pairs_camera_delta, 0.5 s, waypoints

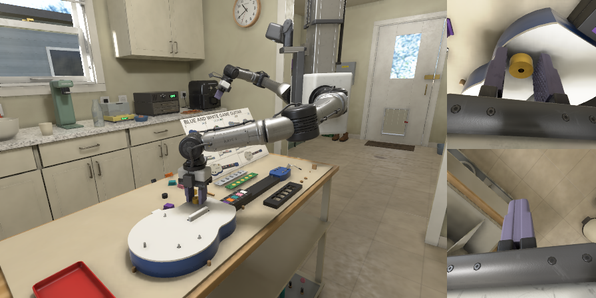R -37 -330 1543, -49 85 18, -18 -30 94, 0. L -87 157 793, 3 96 27, 92 7 -38, 34. Base. Camera 436, -3 -96 -27

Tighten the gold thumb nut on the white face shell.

R: position x=+0 y=+0 z=+0 | L: position x=+0 y=-1 z=+0 rotation rx=-1.9 ry=-57.3 rz=-15.9 | base forward=+0 left=+0 turn_left=+0.0
